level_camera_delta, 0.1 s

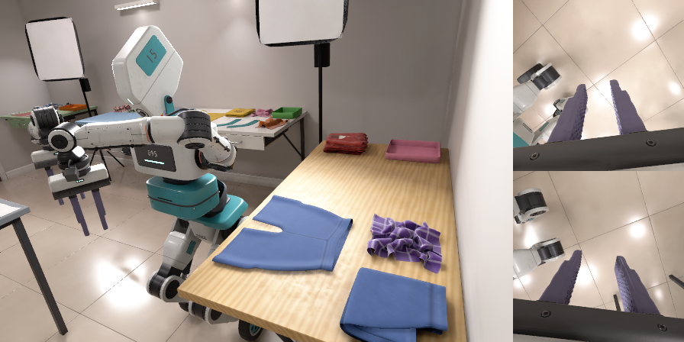R -634 418 912, 5 99 -9, -84 0 -55, 50. L -477 432 738, -2 100 4, -84 0 -55, 35. Base. Camera 1369, -3 38 92, 100 8 0

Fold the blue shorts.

R500500499 L500500499 B501500521
